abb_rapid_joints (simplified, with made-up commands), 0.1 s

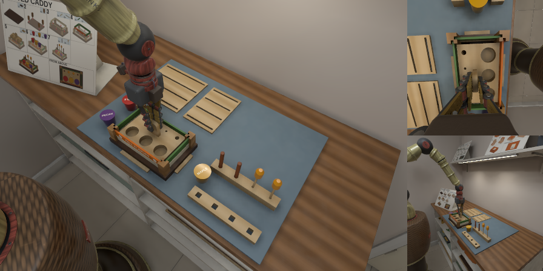R joints -21 7 40 100 0 33 87, 480 173 103, 0 0 -100, -91 -41 0, 11. Torso joints 312. Base. Camera 358 -326 695, 32 52 -79, 87 -49 3
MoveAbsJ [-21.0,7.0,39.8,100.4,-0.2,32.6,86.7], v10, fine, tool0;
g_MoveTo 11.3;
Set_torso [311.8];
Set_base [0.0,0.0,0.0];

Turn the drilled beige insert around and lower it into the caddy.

MoveAbsJ [-21.1,7.1,39.8,100.3,-0.2,32.6,86.8], v10, fine, tool0;
g_MoveTo 26.5;
Set_base [0.2,0.0,0.0];
